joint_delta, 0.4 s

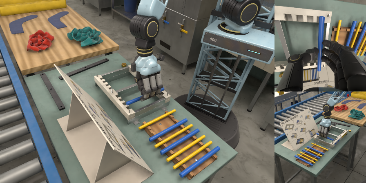R joints 38 38 24 112 -9 32 -82, 649 -156 862, 6 16 -98, 33 93 18, 9, tips 0 -17 175, 30 15 178, 0 15 177, -30 15 177. Torso joints 482. Base. Camera 1230 181 1415, -65 -43 -63, -59 81 5

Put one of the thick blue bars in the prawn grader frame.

R498509494500495491501491t500509497i500496498m500495498r500495498 B500500500
